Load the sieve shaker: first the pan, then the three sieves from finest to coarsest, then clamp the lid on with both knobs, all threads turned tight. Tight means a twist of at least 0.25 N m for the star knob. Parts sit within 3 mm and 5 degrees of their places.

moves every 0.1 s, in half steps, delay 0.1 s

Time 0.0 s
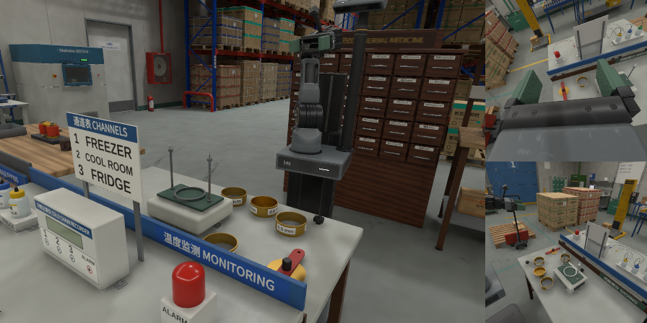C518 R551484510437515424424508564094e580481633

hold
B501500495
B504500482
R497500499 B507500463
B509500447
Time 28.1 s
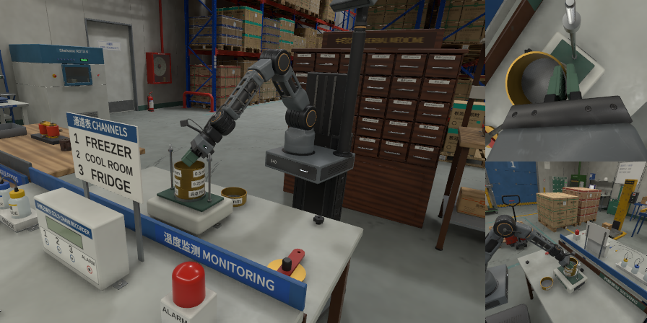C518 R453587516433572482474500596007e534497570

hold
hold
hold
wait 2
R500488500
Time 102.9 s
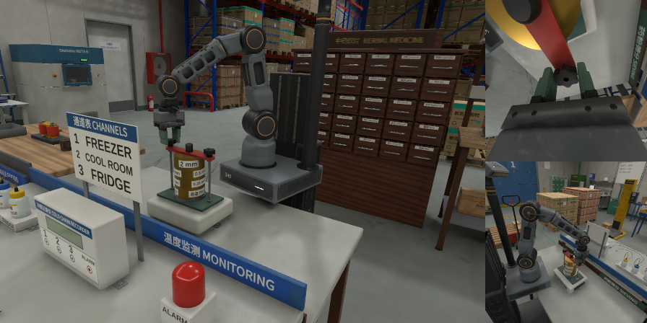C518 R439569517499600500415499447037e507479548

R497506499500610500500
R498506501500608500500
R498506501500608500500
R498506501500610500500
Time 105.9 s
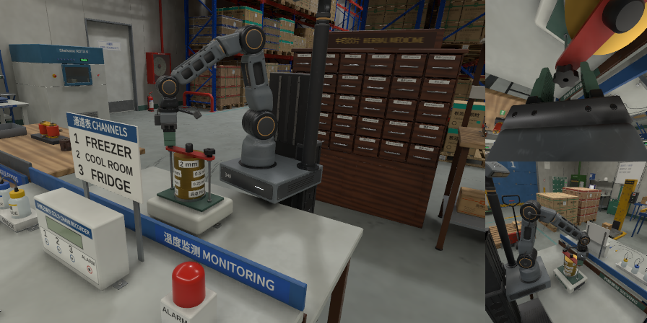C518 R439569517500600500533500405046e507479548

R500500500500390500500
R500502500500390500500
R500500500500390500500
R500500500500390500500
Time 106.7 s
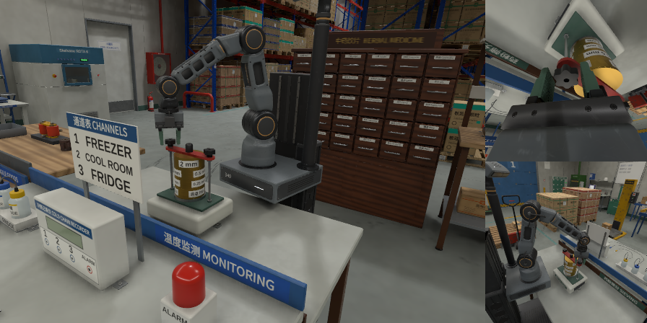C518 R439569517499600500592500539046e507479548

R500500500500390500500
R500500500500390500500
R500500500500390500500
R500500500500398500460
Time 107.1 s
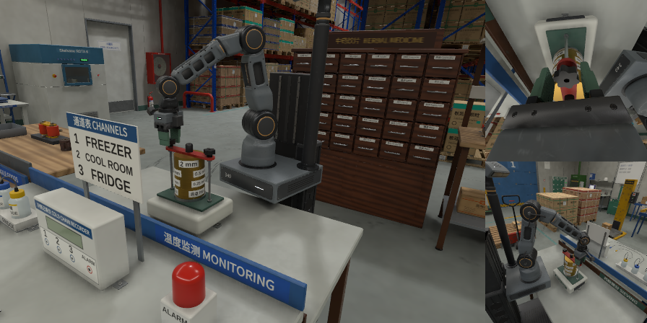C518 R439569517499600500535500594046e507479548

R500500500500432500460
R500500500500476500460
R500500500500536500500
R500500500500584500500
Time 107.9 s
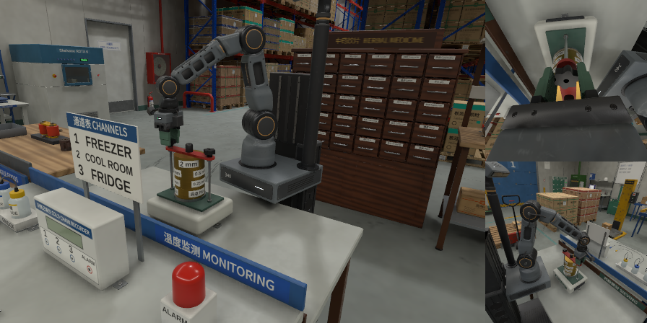C518 R439569517499600500561500579036e507479548

R499500498500610500500
R499500498500610500500
R499500498500610500500
R499500498501610502500
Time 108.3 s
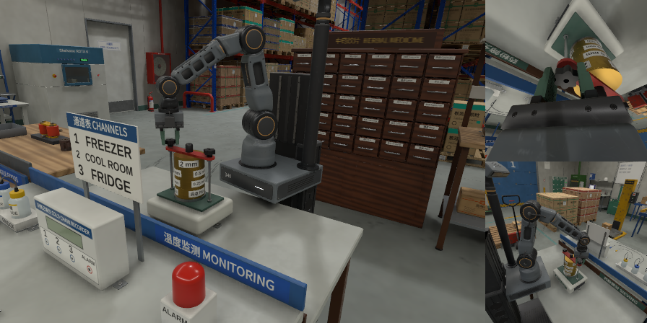C518 R439570517500600500598500520036e507479548

R499500498501610502500
R498500496500610500500
R496500497500610500500
R496500497501610502500
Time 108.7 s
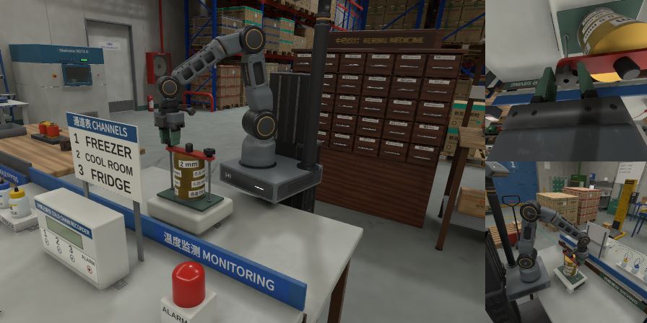C518 R440570517500600500575500434036e507479548

R496500497501612502500
R497500499501610502500
R497500499501610502500
R497500499501610502500
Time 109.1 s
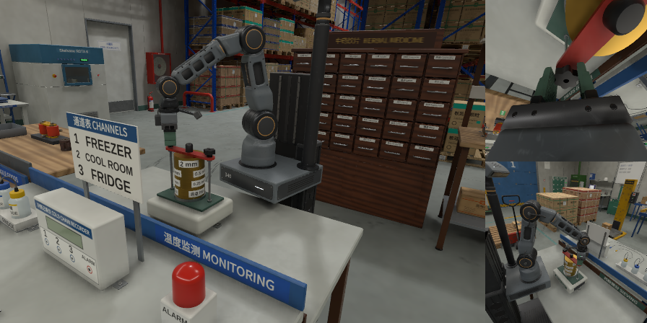C518 R440570517500600500514500401036e507479548

R497500499501610502500
R497500499503610501500
R497500499503610501500
R497500499503610501500
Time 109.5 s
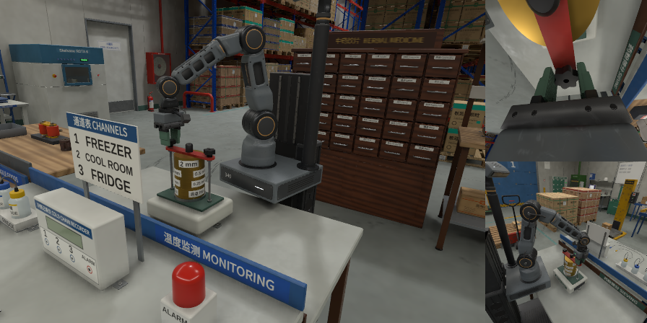C518 R440570517500600500437500422036e507479548

R497500499500610500500
R498500501500612500500
R498500501500612500500
R498500501500610500500
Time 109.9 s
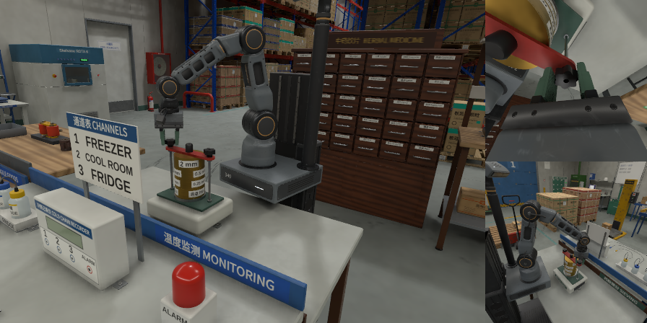C518 R439570517500600500400500493036e507479548

R498500501502610499500
R498500501502602499510
R500500500500568500500
R500500500500532500500
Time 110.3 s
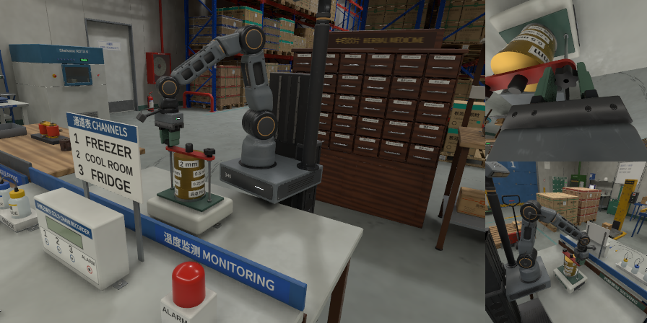C518 R439570517500600500425500567036e507479548

hold
hold
R500500500500500500500
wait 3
R500500500500454500500
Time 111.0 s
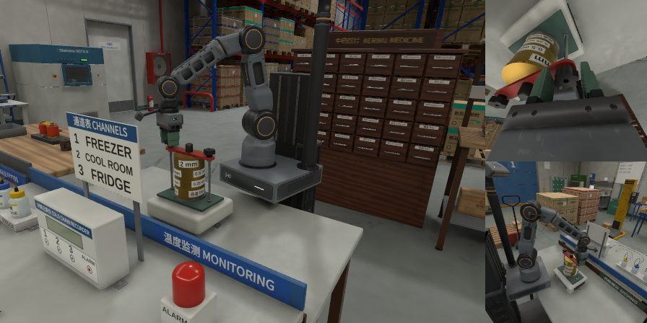C518 R439570517500600500436500577046e507479548

R500500500500408500500
R500500500500392500500
R500500500500392500500
R500500500500390500500
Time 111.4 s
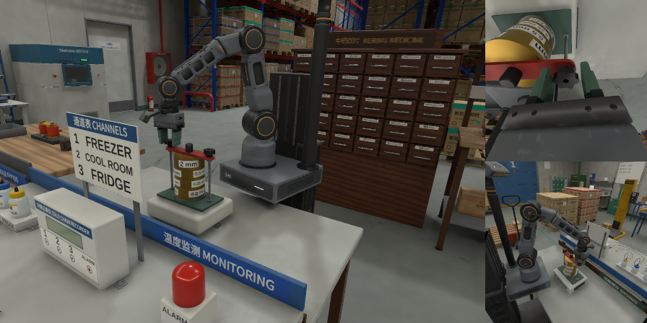C518 R439570517499600500406499534046e507479548

R500500500499390498500
R500500500499390498500
R500500500500390500500
R500500500500390500500
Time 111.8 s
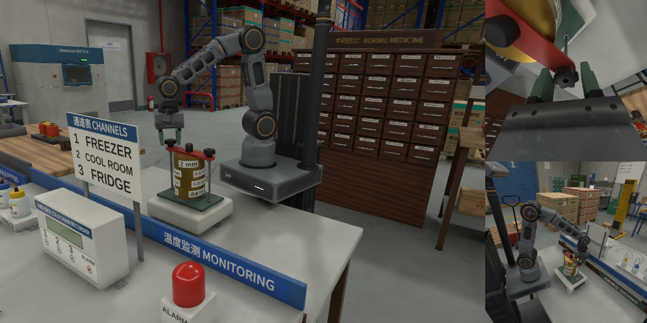C518 R439570517500600500411500454046e507479548

R500500500500390500500
R498500501500392500500
R500500500500392500500
R500500500500390500500
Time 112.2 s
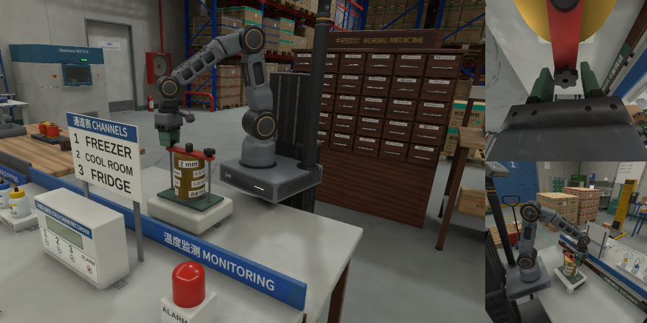C518 R439570517499600500472500404046e507479548

R500500500499390498500
R500500500499390498500
R500500500500390500500
R500500500500390500500
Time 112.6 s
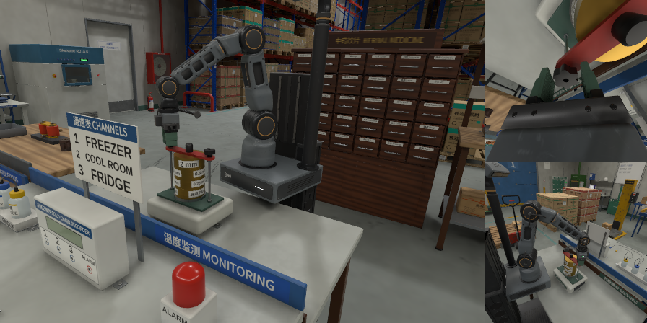C518 R439570517500600500560500420046e507479548

R500500500500390500500
R500500500500390500500
R500500500500390500500
R500500500500392500500
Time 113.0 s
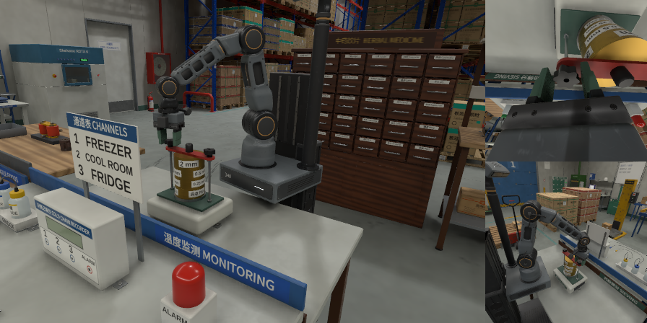C518 R439570517500600500599500489046e507479548

R500500500500392500500
R500500500500390500500
R500500500500390500500
R500500500500390500500
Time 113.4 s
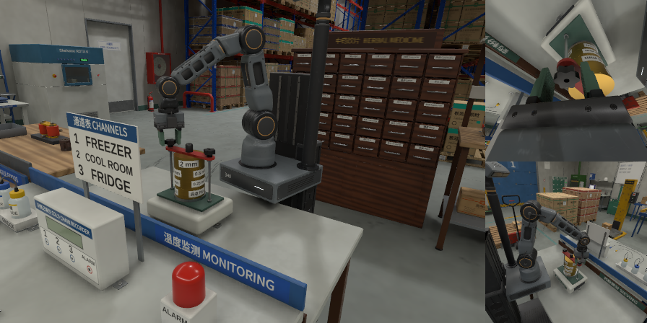C518 R439570517500600500576500565046e507479548

R500500500500390500500
R500500500500390500500
R500500500500398500460
R500500500500432500460
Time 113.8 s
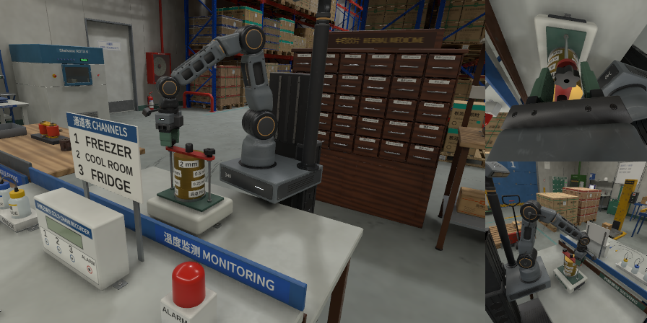C518 R439570517499600500515500599046e507479548

R500498500500476500460
R500500500500536500500
R500500500500584500460
R499500498500606500463
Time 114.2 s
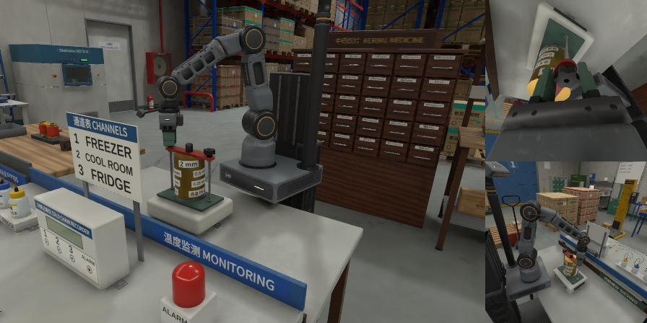C518 R439570517499600500496500600037e507479548

R499500498500610500500
R499500498500610500500
R499500498500610500500
R499500498500610500500
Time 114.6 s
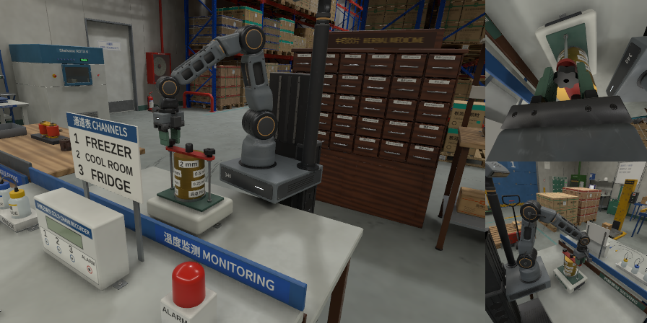C518 R439570517500600500569500573036e507479548

R499500498500610500500
R499500498501610502500
R499500498501610502500
R499500498501612502500
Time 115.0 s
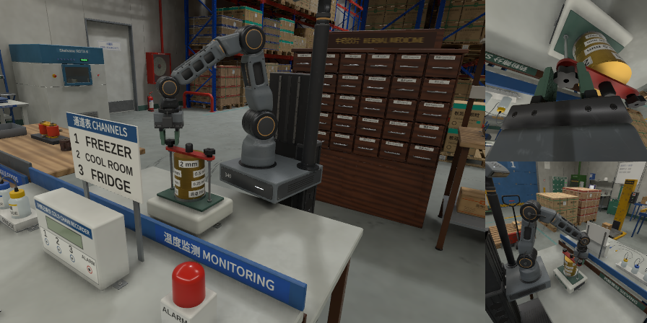C518 R439570517500600500599500490036e507479548

R499500498501612502500
R497500499501610502500
R497500499501610502500
R497500499503610501500
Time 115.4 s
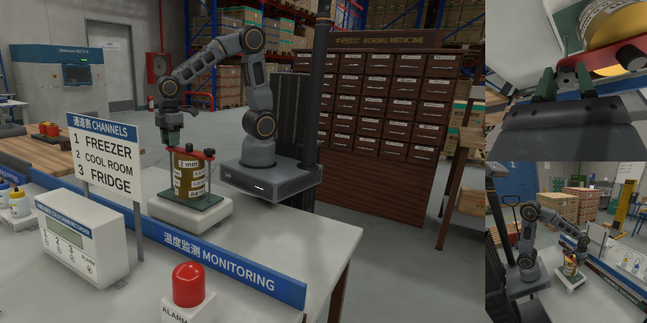C518 R440570517500600499560500420036e507479548

R497502499503610501500
R497502499503610501500
R497502499503610501500
R497502499503610501500
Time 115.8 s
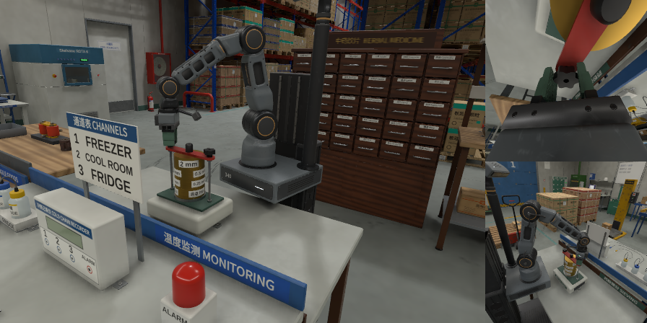C518 R440570517500600499483499401036e507479548

R497502499502610499500
R497502499502610499500
R497502499502610499500
R497502499502610499500
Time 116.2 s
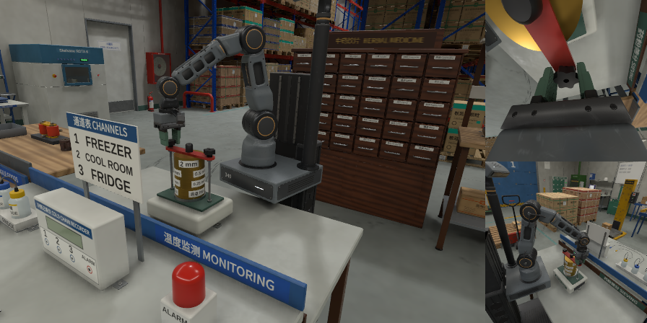C518 R440570517499600499423499437036e507479548

R498502501502612499500
R498502501502612499500
R498502501502610499500
R498502501502608499500
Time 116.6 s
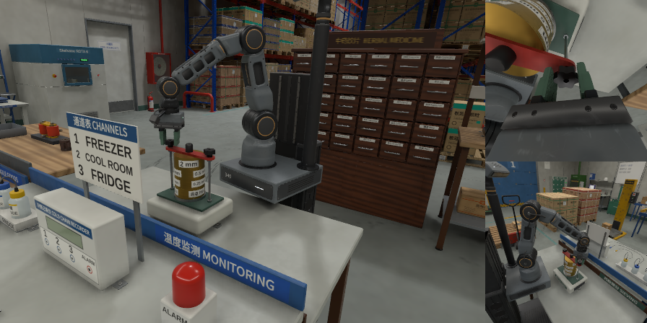C518 R439570517499600500403499524036e507479548

R498502501502602499510
R500502500500570500500
R500502500500532500500
R500502500501510497500
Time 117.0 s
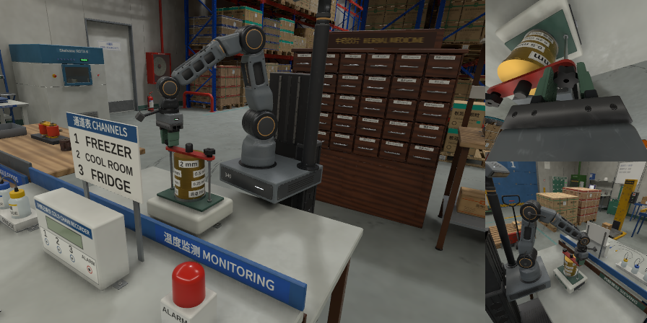C518 R439570517499600500434499575036e507479548

hold
R498500501500500500500
R500498500
hold
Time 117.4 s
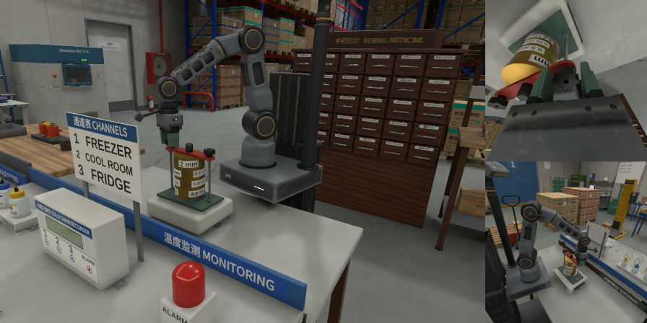C518 R439570517500600500436500577046e506479548

hold
hold
R500500500500454500500
R500500500500408500500
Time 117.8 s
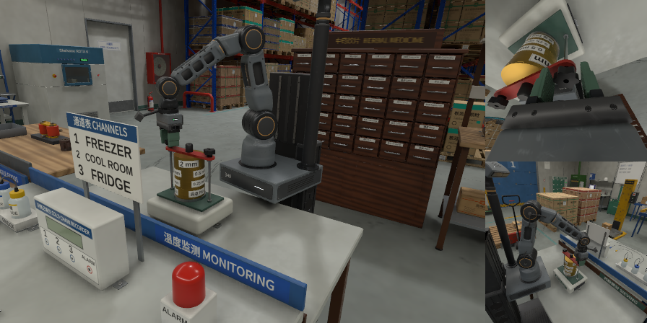C518 R439570517500600500427500568046e507479548

R500500500500392500500
R500500500500392500500
R500500500499390498500
R500500500499390498500
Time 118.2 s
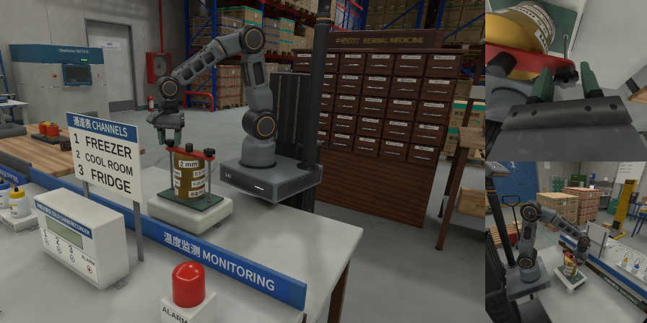C518 R439570517500600500400500494046e507479548

R500500500500390500500
R500500500500390500500
R500500500500390500500
R498500501500390500500
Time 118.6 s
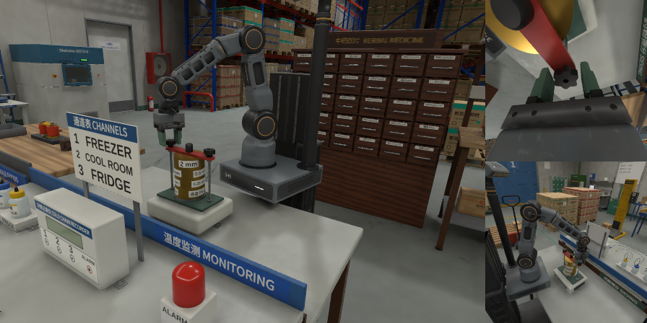C518 R439570517499600500437500423046e507479548

R500500500500390500500
R500500500499390498500
R500500500499390498500
R500500500500392500500
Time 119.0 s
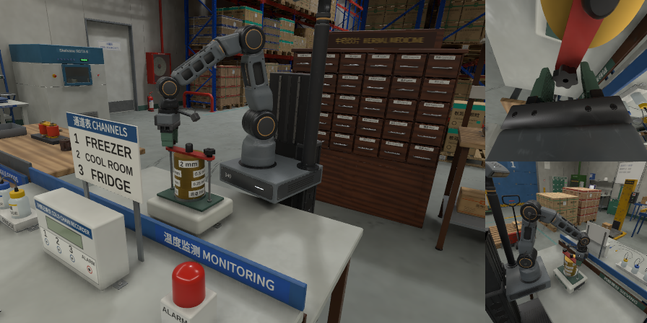C518 R439570517500600500513500401046e507479548

R500500500500392500500
R500500500500390500500
R500500500500390500500
R500500500500390500500
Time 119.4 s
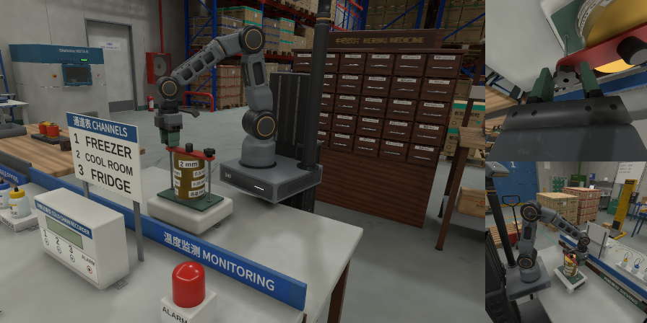C518 R439570517500600500581500442046e507479548

R500500500500390500500
R500500500500390500500
R500500500500390500500
R500500500500390500500
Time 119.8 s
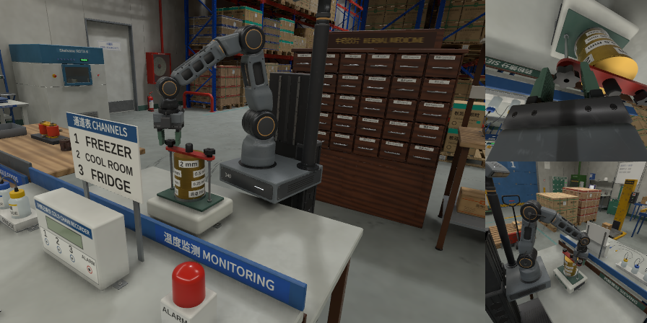C518 R439570517499600500598501519046e507479548

R500500500500390500500
R500500500500392500500
R500500500500392500500
R500500500500390500500
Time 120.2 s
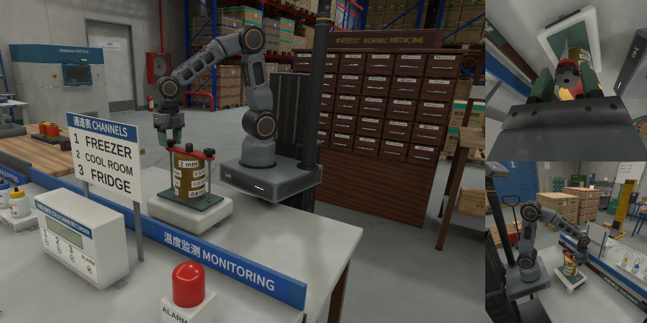C518 R439570517499600500562500579046e507479548

R500500500500390500500
R500500500500396500460
R500500500500430500460
R500500500500476500460
